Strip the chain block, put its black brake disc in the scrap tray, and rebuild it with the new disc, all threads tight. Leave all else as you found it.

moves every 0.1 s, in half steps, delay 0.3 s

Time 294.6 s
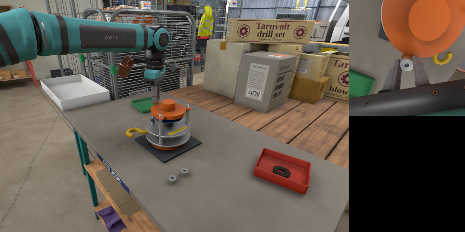C526 R480573438500600500465500406022

R499502498500628500500
R499500498500628500500
R499500498500628500500
R499500498500628500500
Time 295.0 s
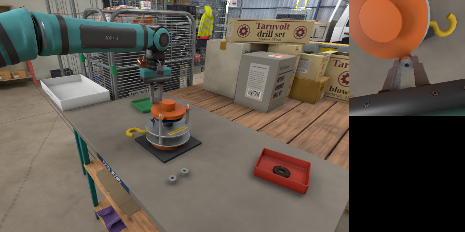C526 R480573438500600500408500461022

R499500498500628500500
R499500498500626500500
R499500498500626500500
R499500498500626500500
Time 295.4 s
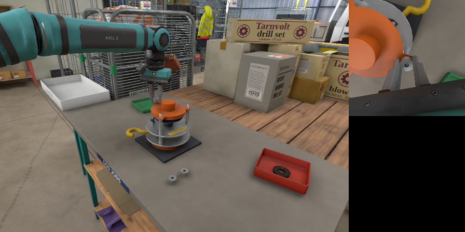C526 R480573438500600500408500540022

R499500498500628500500
R499500498500628500500
R499500498500628500500
R499500498500628500500
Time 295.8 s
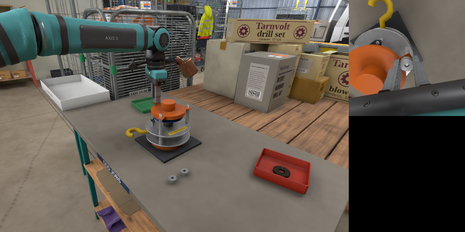C526 R480573438500600500465500594022

R499500498500628500500
R499498498500628500500
R499498498500626500500
R499498498500626500500
